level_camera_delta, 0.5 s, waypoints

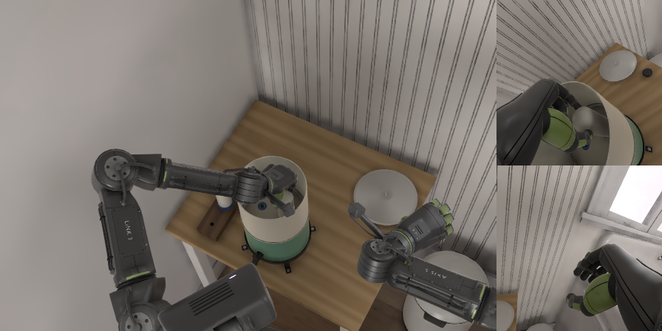R 244 1275 599, 21 85 48, 83 -42 37, 31, tips 15 24 125, 21 70 125, 4 70 125, -13 70 122, -27 72 109. L -58 1460 755, -1 100 0, -62 -1 -78, 23, tips 16 -21 124, 14 -73 125, 6 -44 63, -10 -42 57, -22 -41 52. Base. Camera 1771, -9 86 50, 99 10 0

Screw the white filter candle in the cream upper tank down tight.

R500500500500500500501t500499500i500500500m501499499r500500500l500500500 L500501500499549500485t502476494i504523494m500500500r500500500l500500500 B500500500
